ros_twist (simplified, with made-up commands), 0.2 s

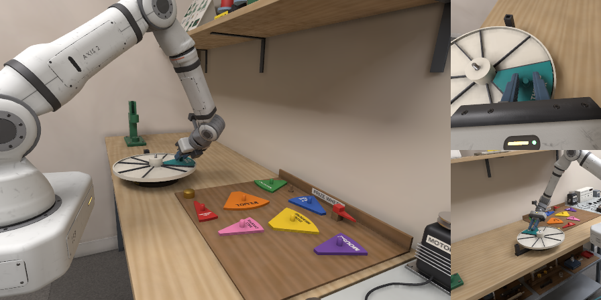R 429 438 82, -36 70 -62, 89 45 -1, 24. Camera 315 -546 374, 27 93 -26, 96 -27 3

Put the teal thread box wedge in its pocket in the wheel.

twist: {linear: {x: 0.000, y: 0.000, z: 0.000}, angular: {x: 0.00, y: 0.00, z: 0.00}}
gripper: {position: 0.026}
